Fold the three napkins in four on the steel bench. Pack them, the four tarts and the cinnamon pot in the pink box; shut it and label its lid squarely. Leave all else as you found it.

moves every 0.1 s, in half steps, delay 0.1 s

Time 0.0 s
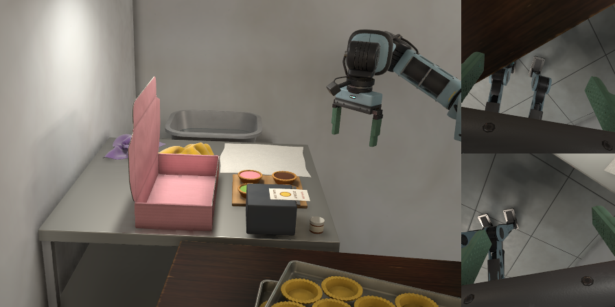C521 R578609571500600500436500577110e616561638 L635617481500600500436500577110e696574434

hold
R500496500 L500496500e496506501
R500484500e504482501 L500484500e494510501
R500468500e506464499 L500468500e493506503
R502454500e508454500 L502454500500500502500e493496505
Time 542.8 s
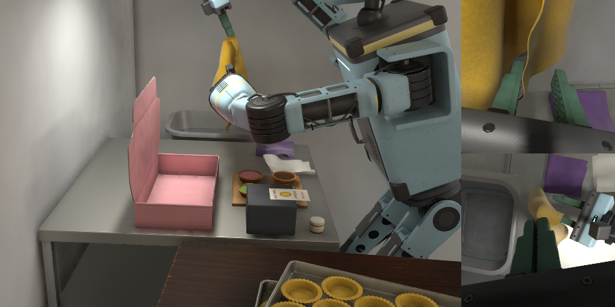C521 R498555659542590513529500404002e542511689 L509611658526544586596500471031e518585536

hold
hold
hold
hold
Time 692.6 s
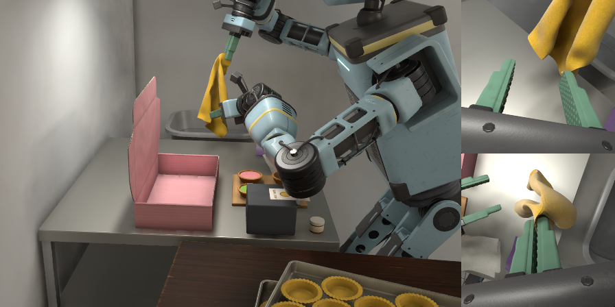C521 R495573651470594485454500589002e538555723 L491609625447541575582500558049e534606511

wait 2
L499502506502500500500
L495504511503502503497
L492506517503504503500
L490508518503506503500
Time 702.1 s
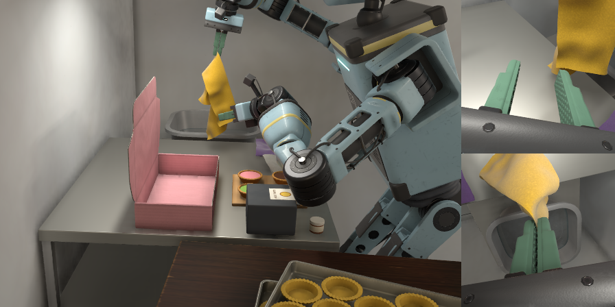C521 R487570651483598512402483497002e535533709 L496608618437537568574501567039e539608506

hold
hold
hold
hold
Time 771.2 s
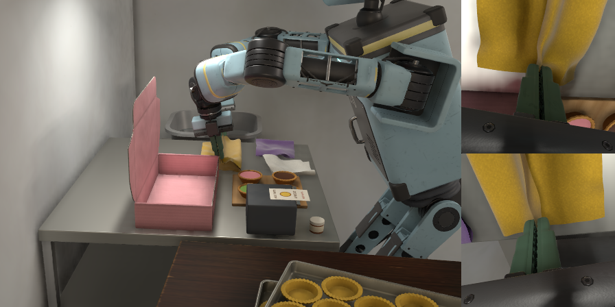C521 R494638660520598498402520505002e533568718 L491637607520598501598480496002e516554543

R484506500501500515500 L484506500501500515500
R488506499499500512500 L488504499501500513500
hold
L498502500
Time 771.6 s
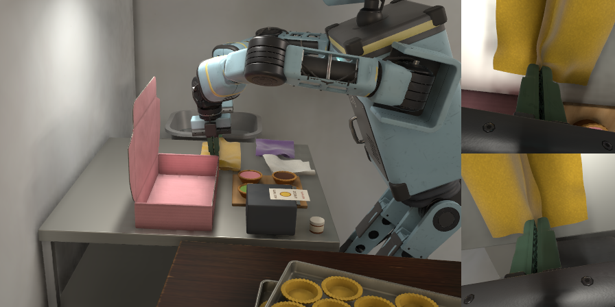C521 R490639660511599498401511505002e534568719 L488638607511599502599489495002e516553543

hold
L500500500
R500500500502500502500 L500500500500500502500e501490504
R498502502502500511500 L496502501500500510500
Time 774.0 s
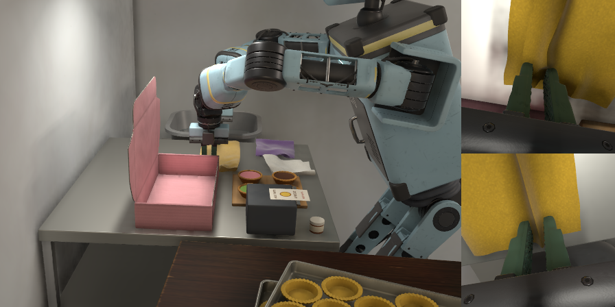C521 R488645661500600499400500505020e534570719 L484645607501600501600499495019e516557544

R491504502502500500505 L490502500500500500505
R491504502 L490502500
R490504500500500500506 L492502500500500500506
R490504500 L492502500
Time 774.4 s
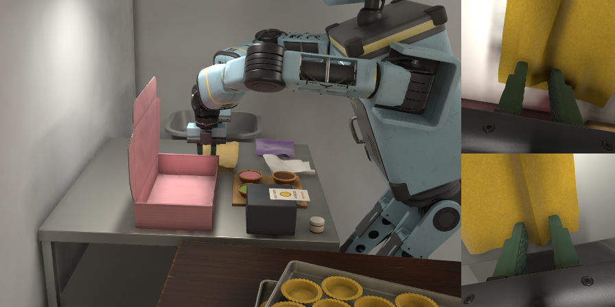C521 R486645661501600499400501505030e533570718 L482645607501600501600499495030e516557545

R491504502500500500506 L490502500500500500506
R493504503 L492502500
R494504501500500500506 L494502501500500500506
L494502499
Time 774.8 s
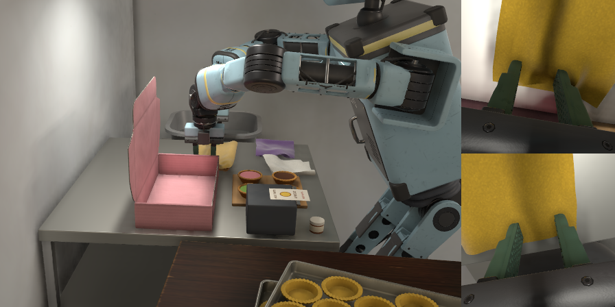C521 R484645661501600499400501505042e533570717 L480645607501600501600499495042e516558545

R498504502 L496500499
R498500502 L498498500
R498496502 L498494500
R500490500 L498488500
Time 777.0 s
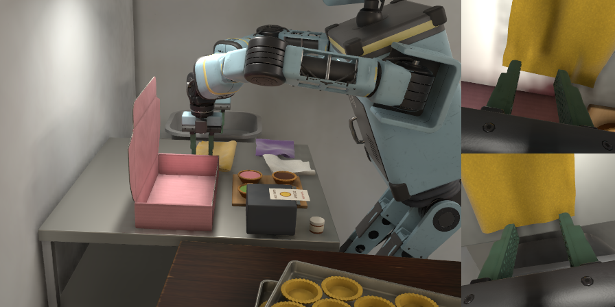C521 R486635661501600499400501501045e534566719 L478637607501600501600499494033e516554544

R498498500498490500500 L475518501500502500496
R498498500500488500500 L482518500500502500500
R498498500500488500500 L488518499
R498498498498486502500 L494518501
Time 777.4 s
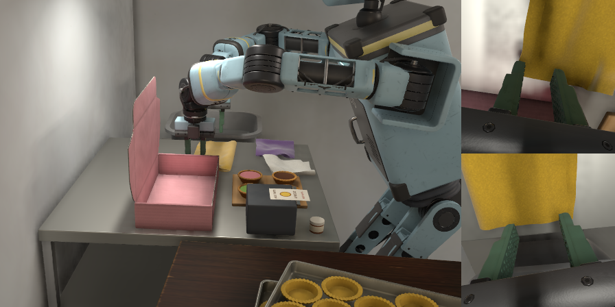C521 R485635661501600498400501491045e534565719 L473642607501600501600499492029e516559548

R498498498498486500500 L498518500500500500500
R498498500498486500500 L500516500
R496498499498486500500 L498512500
R496500499498486500500 L500510500
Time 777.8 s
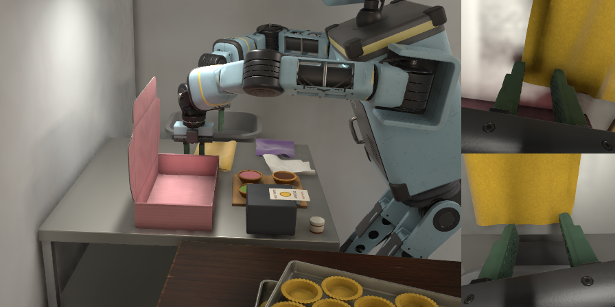C521 R485634660501600497402500482045e534565719 L473645607501600501600499492029e515561548

R498500498498486500500 L500508498
R498498498498488500500 L500506498
R497498497498488500500 L500508500
R497498497498488500500
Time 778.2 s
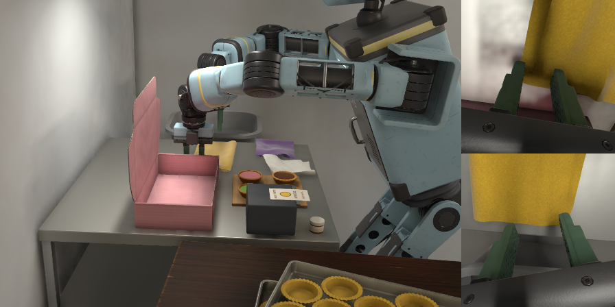C521 R484634660502600495404500472045e534566719 L473645607501600501600499492029e515562548

R497500497500488500500 L500508498500500500496
R497500497500488500500
R497500497498488500503 L500508500500500500493
R495498497498488500500 L498508500
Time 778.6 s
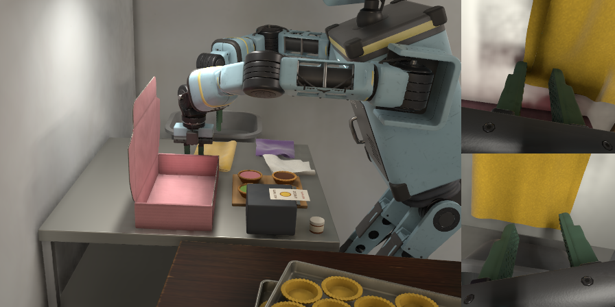C521 R484634659502600495407500463045e534566718 L473645607501600501600499492022e515562548

R495498497498488498500 L496508499500500500497
R495500495498486498500 L494508499
R497500495498486500500 L494508499500500500497
R497500495498486500500 L494508501
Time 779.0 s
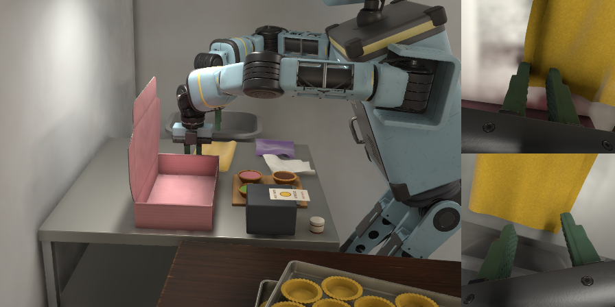C521 R483633658504600494411501454048e533567717 L472645607501600501600499492017e515562549

R495500495498486500500 L496508501500500500496
R495500495498488498500
R495498495500488498500 L498508500
R495500495500486500500e496494491 Le501498504
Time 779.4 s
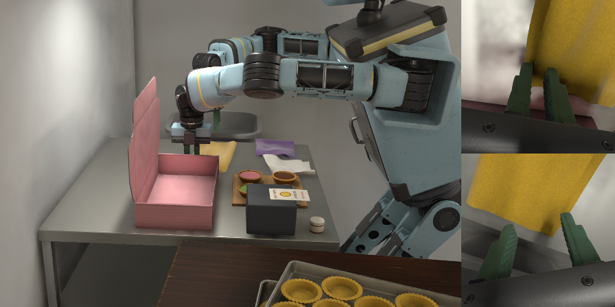C521 R482633657506600493417501445048e532567716 L471645607502600501600499492014e515563549

R495500495498486500500
R495500495498488500500 L500502500
R497500495498488498500 L500496500
R497498495498488498500 L500488500
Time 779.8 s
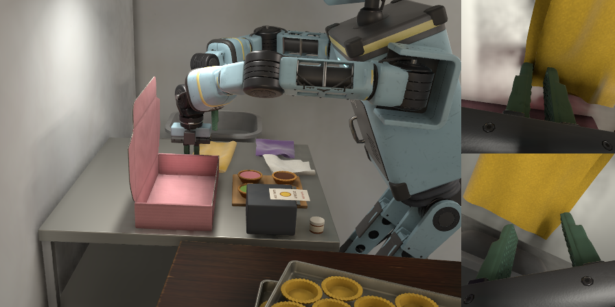C521 R481633656506600493422500438048e531567715 L471645607502600501600498492013e516562550

R497500495498490500500 L500480500500500500505
R497500495500490500500 L506476501500496500500
R497500495500492500500 L513476505502492500509
R497500495498492500500 L521474507504486501500
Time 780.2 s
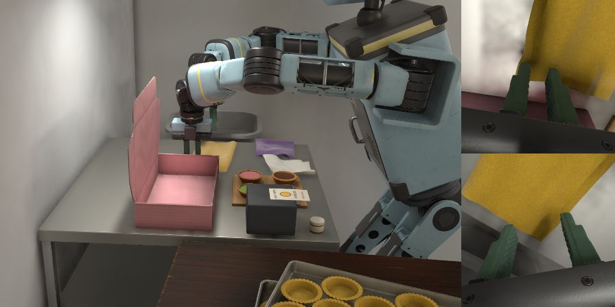C521 R481633655508599493427501432048e531567713 L472641607501600501600499494022e516560549

R498500498498492500500 L529472508504482501504
R498500498500494500500 L533472509504478501500e503464488
R498500498500494500503 L532474511504478501504
R498500498 L527480508502482500500
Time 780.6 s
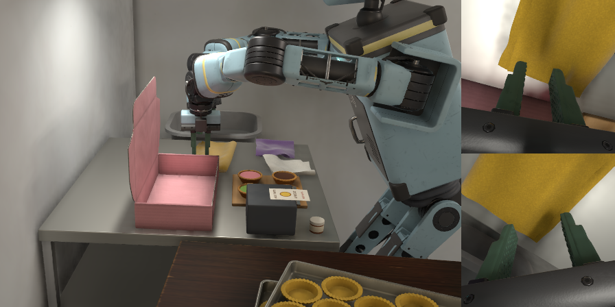C521 R480633654508599492431500428049e530567712 L478635609500600504600500508030e516553545

R498500498500498500500 L519486506502488500500
L511494505502492500500
hold
hold
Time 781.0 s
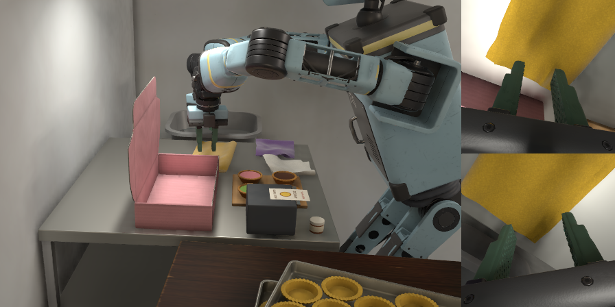C521 R480633654508599492432500427051e530568712 L482632610499600505599500516030e517549543

hold
R498500498498496498500 L506500501500496500503
R497500495498490498500 L511500505502488500505
R495500493498488498500 L515500507502482500500
R494500490498486498500 L518502510502478500500
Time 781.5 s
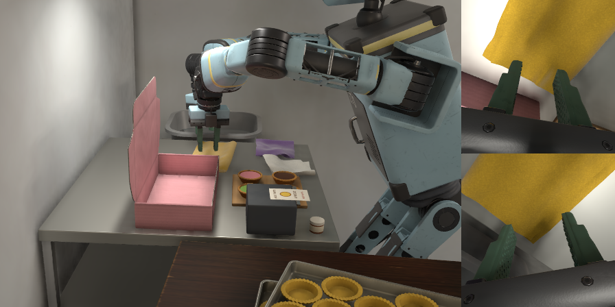C521 R480633654510599492434500425051e529568711 L483632611498600506598500520035e517549543

R492502490498484500500 L522502513503476503500
R490502488500484500500 L522500513503472503504
R490502488500482498500 L522500513503470503500e505480507
R493502486498482498500 L523502515504470501503e506478511
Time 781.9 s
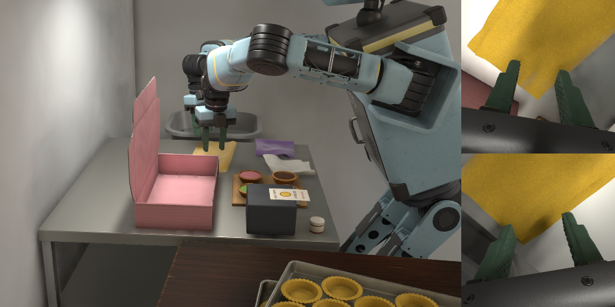C521 R478633652512599492443500418051e528569708 L487633613496600508592501538039e518546543

R492502488498482498500 L521502515504470501500
R493502486498482498500 L519500516506468501500
R495504485498484498500 L515502516505470503500
R497502487498486498500 L511502515503472503503
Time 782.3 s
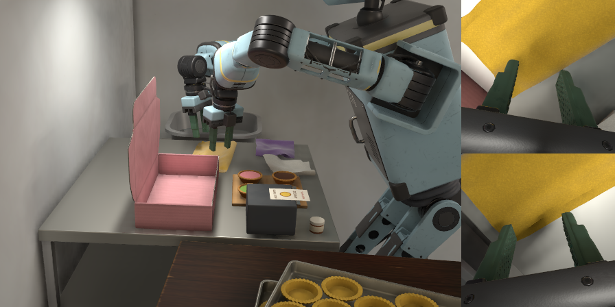C521 R476634648515599493457500410051e525570702 L492633617492599510579500561042e519542546

R497502487500486498500 L509502516502472500500
R497504485500486500500 L506502518502470502500
R496506481500488500500e492496480 L504502519502470502500e506488530
R496504481500488500500 L504504519502470502500
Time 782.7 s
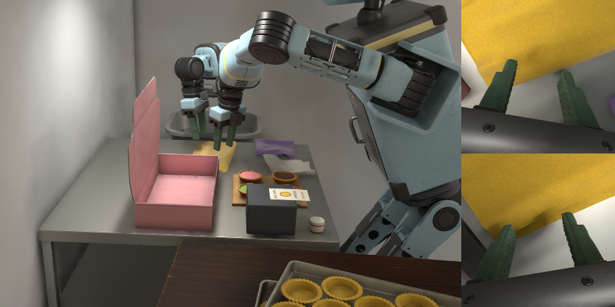C521 R475634645516598495466500406051e524570698 L494633620488599509564500577045e520540551

R498504479500486498500 L504506519502468502500
R498504479500486498500 L504506521502466502503
R499506477498488500500 L504506521502468502500
R496506481498488500500 L504506521502470502500
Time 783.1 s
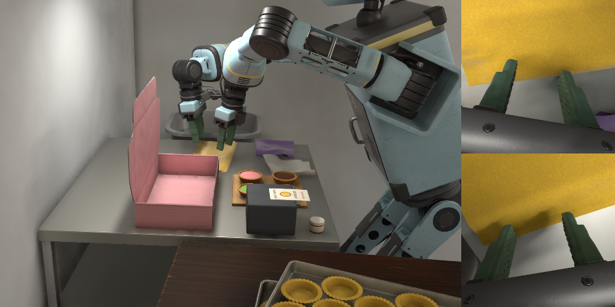C521 R475635641518598496475501403051e522570693 L495635624485599507546500589048e520539556

R498506481500488500500 L504506521500470502500
R498506481500490500500 L502506519500472502500
R498504483500492500500 L503506515502476502500
R499504485500494500500 L501506513502480502503e497514512
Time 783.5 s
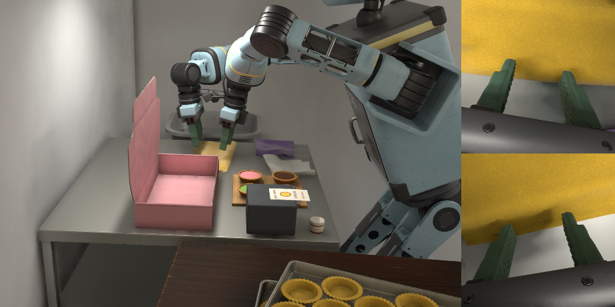C521 R474637636519598497484500401051e521571688 L496636629482598504523500597048e522539564

R499502487500496500500 L502504511500486500500e495518505
R500502492500496500500 L503504507500490500500e496514501
R499502496 L501500504e496508499
L502500502500498500500
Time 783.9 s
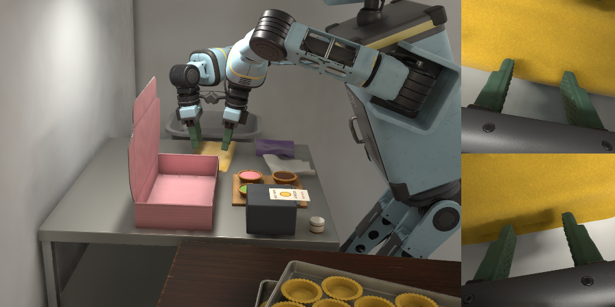C521 R474637634519598498487500401051e521572686 L496637631481598502513500599051e521542565

hold
hold
R500508500 L500508500
R498516502 L500516500
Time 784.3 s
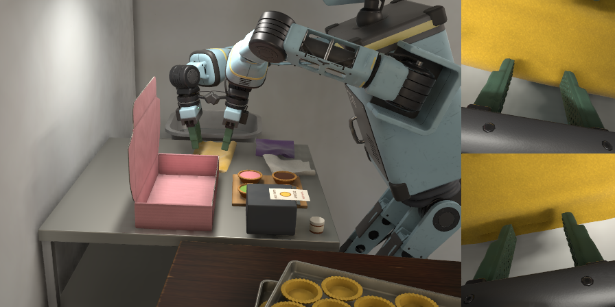C521 R474637634519598498487500401051e521572686 L496637631481598502513500599051e521542565

R498522502 L500524500
R498522500 L498524500e494522499
R498522500 L500524500e492528492
R498520500 L500520500e493526496
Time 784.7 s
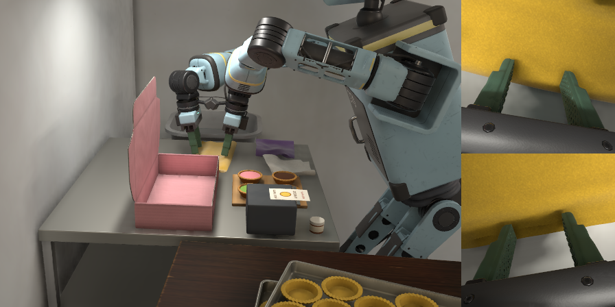C521 R473642634519598498487500401051e521574685 L496642631481598502513500599051e520547565

R500520500 L500518498
R498512502 L498512500500500500497
R500510502 L500512500500500500509
R500510500500500500497 L500508500
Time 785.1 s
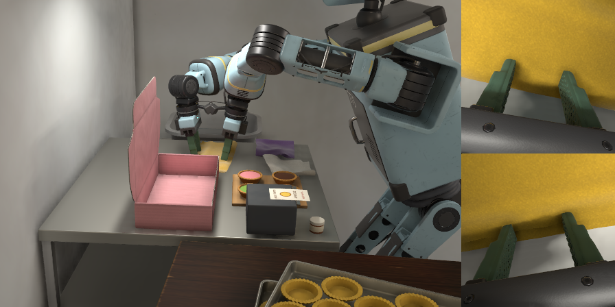C521 R473645634518598498487500401051e521576684 L496645631481598502513500599048e519550565

hold
L500508500
R502510502500500498492 L500508500500500500494
hold
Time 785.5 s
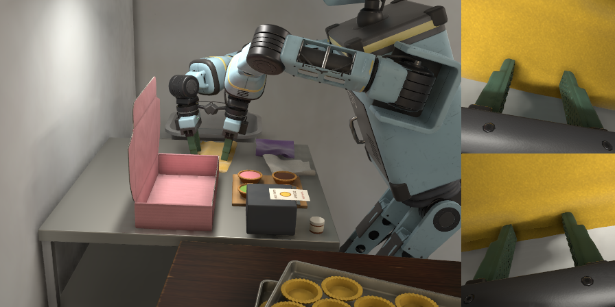C521 R473645634518598498487500401043e521576684 L496645631481598503513499599044e519550565

hold
hold
R500510502500500498497 L500508498498500500495
hold
hold
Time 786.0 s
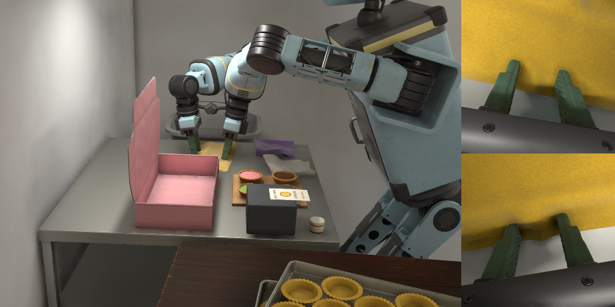C521 R473645634519598498488500401041e521576684 L496645631481598503512500599039e519550565

hold
R502510502502500500494 L500508498500500500495
hold
hold
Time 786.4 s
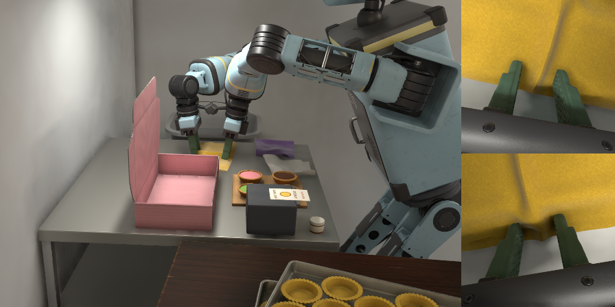C521 R473645634518598498488500401035e521576684 L496645631480598503512499599035e519550565

hold
R500510502500500498495 L498508500498500498495
hold
hold
hold
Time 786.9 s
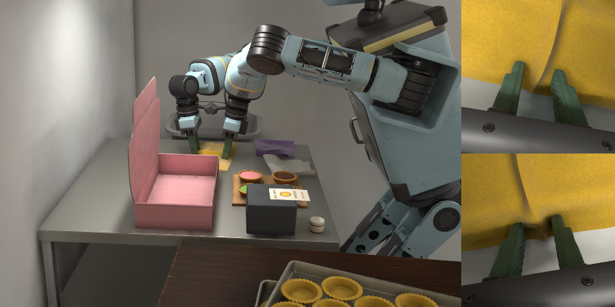C521 R473645634518598498488500401030e521576684 L496645631481598503512500599030e519550565

R502510502500502498495 L500508500500502500494
hold
hold
hold
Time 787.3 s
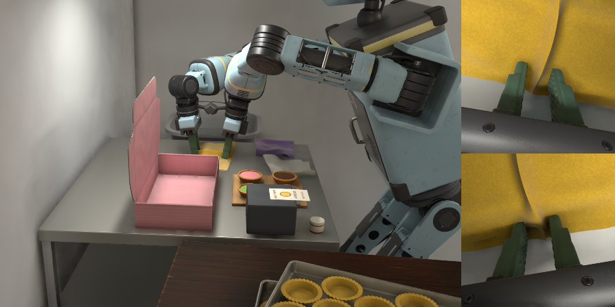C521 R473645634519598498487500401025e521576684 L496645631481598503513499599025e519550565

R500508502500500500495 L500508498498500500495
hold
hold
hold
R500508502500500498495 L498508498500500500495
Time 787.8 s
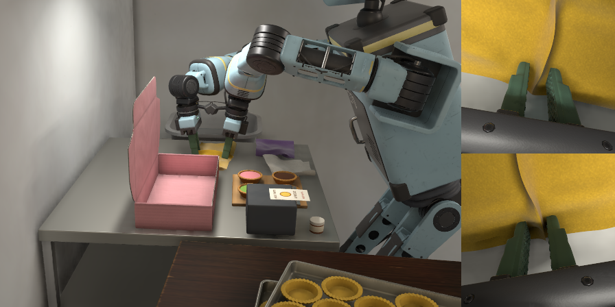C521 R473645634518598497487500401020e521576684 L496645631481598503513500599020e519550565

hold
hold
hold
R500508502500500500495 L500508498498500500495
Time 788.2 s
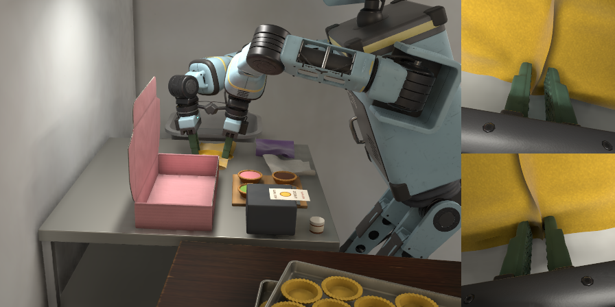C521 R473645634519598498487500401016e521576684 L496645631481598503513500599016e519550565

hold
hold
R500508500
R500508500500500500496 L498506498500500500496
hold
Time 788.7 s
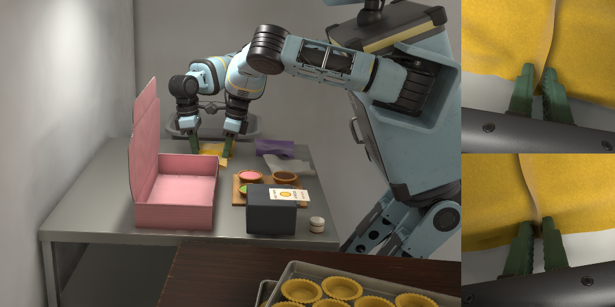C521 R473645634519598498487500401012e521576684 L496645631481598503513500599011e519550565

R502508502502500498503 L500506500498500500503
L500506500
R500508502500502498495 L500506500500500498495
hold
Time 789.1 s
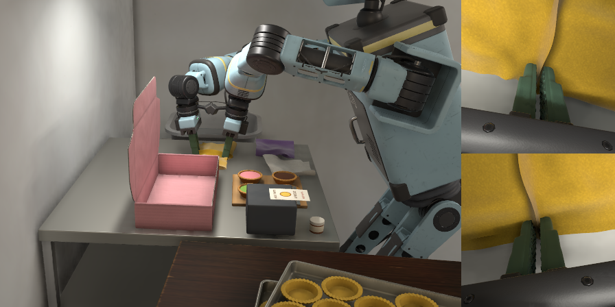C521 R473645634518598498488501401007e521576684 L496645631480598502513500599006e519550565

R500506502500500500500
hold
hold
L500504500
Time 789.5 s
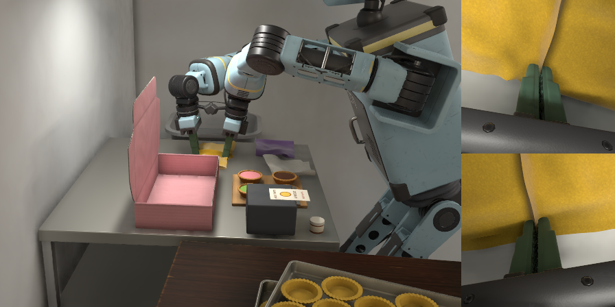C521 R473645634518598498487500401003e521576684 L496645631481598503512500599002e519550564

R500502500 L500500500
R500494500 L500494500
R500486500 L500484500
R502476500 L500476500
R502476500e499480504 L500476500
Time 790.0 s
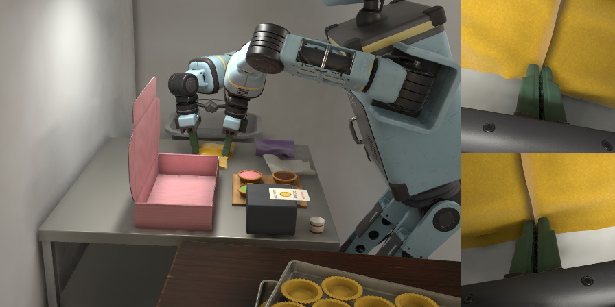C521 R473643634519598498487500401003e521576684 L496642631481598503513500599002e519549564

R500480500 L500480500
R500486500 L500488500
L500496500
hold
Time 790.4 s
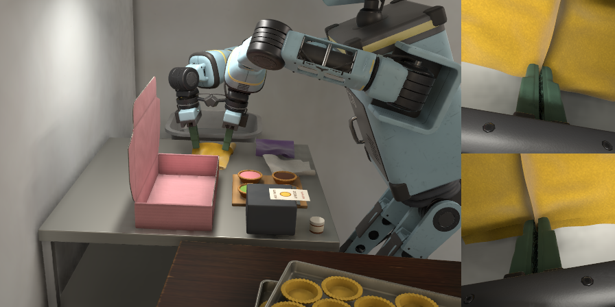C521 R473639634519598498487500401003e521572685 L496639631481598503513500599002e519547563

L500500500
hold
L500500500500500500510
L500502500500500500509
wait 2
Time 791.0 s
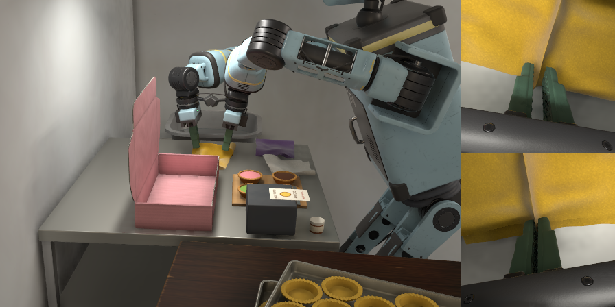C521 R473639634519598498487500401003e521572685 L496639631481598503513500599011e519547563

L500502500500500500511
hold
L502504500500500500514
L502508498
